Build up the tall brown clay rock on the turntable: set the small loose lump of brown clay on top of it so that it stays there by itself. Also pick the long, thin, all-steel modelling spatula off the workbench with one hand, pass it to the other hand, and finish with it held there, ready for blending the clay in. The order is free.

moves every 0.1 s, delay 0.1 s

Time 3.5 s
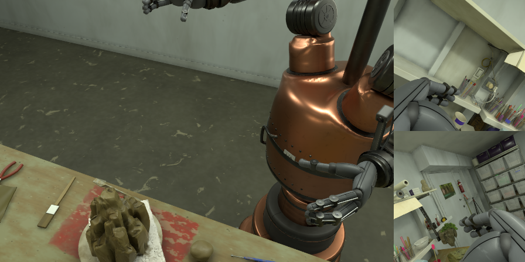C542 R483582446453520414412483544081t513490603i518589604m503590605r489590602e567533520 L546607338401507511511506599081t513510603i518411604m503411605r489410602e620540377

hold
R500501500 L500502500
R500506500e500506500 L500506500e500506500
R500513500e501514500 L500513500e501513501
R500518500e501520501 L500518500e501519501
R500522500e499521500 L500523500e499522498
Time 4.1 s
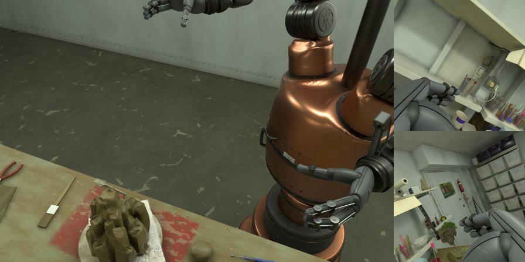C542 R484587446453521414412483544081t513490603i518589604m503590605r489590602e567538520 L546613338401507511511506599081t513510603i518411604m503411605r489410602e620546377

R500526501e497522498 L500526501e497524495
R501524500e498521499 L500524501e498522497
R500521500e499521500 L500521500e500521500
R500520500e500521500 L501519500e501520501
R500520500e500521500 L501519500e500520501
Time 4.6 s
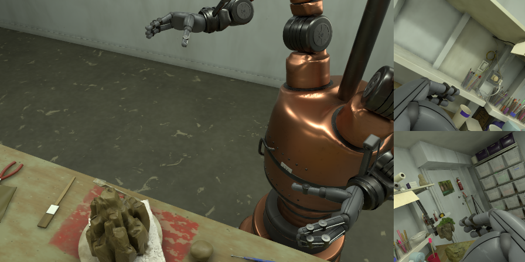C542 R483600446453520414412483544081t513490603i518589604m503590605r489590602e566550519 L546626338401507511511506599081t513510603i518411604m503411605r489410602e619558376

R500520500e500520500 L500520500e500520500
R500521501e500520500 L500521500e500521499
R500520500e500520500 L500520500e500520500
R501519500e501520500 L500519500e500520501
R501520500e501520500 L500519500e500520501
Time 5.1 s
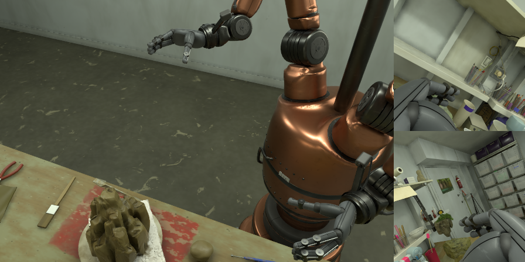C542 R483611446453520414412483544081t513490603i518589604m503590605r489590602e566561519 L546637338401507511511506599081t513510603i518411604m503411605r489410602e619569376

R500520500e500521500 L500520500e500521500
R500520500e500521500 L500520500e501520500
R500519500e501520501 L501519500e501519502
R500514500e504520503 L501514501e503517506
R500507501e504513503 L500507501e503510506
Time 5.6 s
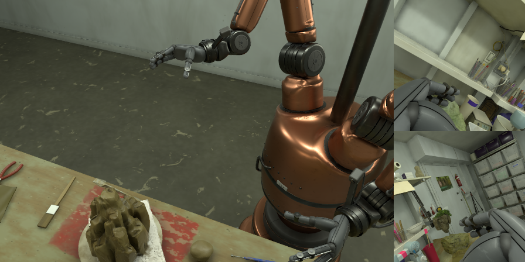C542 R483621446453521414412483544081t513490603i518589604m503590605r489590602e567572520 L546647338401507511511506599081t513510603i518411604m503411605r489410602e620580377

hold
hold
hold
hold
hold
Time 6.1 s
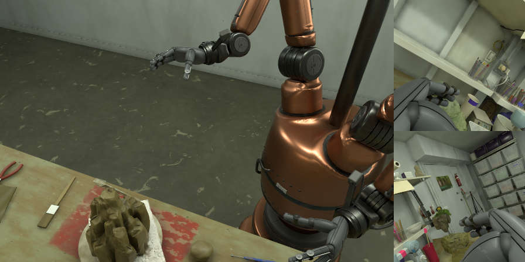C542 R483622446453520414412483544081t513490603i518589604m503590605r489590602e567573520 L546647338401507511511506599081t513510603i518411604m503411605r489410602e620580377

L496508504499501497500
L490516509498501494500
L485523513497501492500
L482528516496502489500
L479534519496503487500
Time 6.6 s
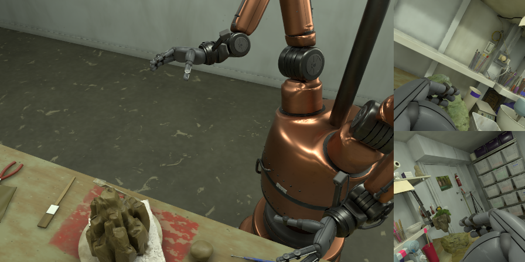C542 R483622446453521414412483544081t513490603i518589604m503590605r489590602e567573520 L540657343403520512514509599081t513510603i518411604m503411605r489410602e615583373

L476538521496503486500
L475540521495502485500
L474540522494502484500
L474540523495503484500
L475540523495503485500
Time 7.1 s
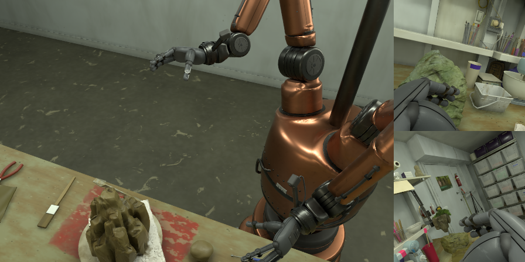C542 R483622446453520414412483544081t513490603i518589604m503590605r489590602e567573520 L526679355413547514522512597081t513510603i518411604m503411605r489410602e598593366

L476539521495503486500
L476538521495502486500
L478534519496502487500
L480530517496502488500
L484525514497502490500
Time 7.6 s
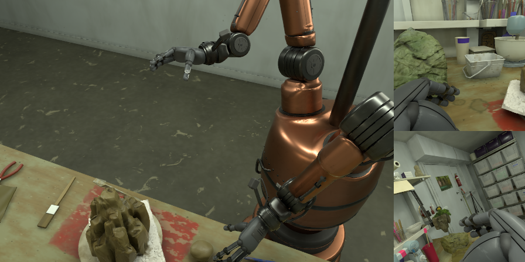C542 R483622446453520414412483544081t513490603i518589604m503590605r489590602e567573520 L514700366428568513530514594081t513510603i518411604m503411605r489410602e577603368

L487521512497501491500
L489517510498501493500
L492513507498501495500
L496507503
hold
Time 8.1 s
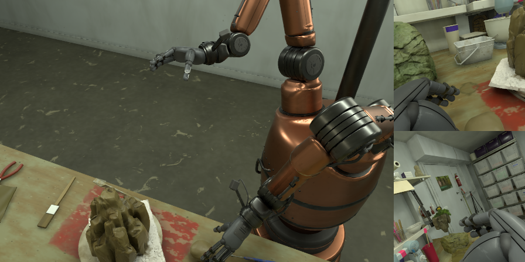C542 R483622446453520414412483544081t513490603i518589604m503590605r489590602e567573520 L509708370436576511533514593081t513510603i518411604m503411605r489410602e569608371

hold
hold
hold
L496507501t500490501i500510501m500511500r500511500
L491514502t500492502i500504501m500503500r500506500
L489517503t500498501i500503501m500503500r500503500
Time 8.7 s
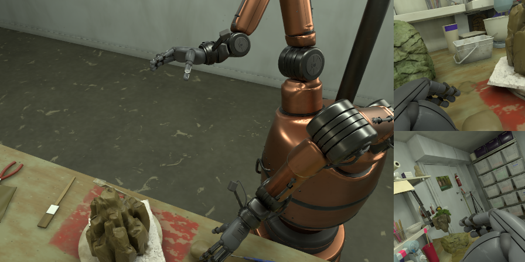C542 R484622446453520414412483544081t513490603i518589604m503590605r489590602e567573520 L507711370436576511533514593074t513504605i518418606m503417605r490417602e567611371

L489517503501500500500t500497500i500502500m500501500r500504500
L491514503t500486501i500509501m500505500
L494511502t500497500i500503500m500504500r500504500
L497506501m500501500
Lt500490500i500505500m500504500r500504500
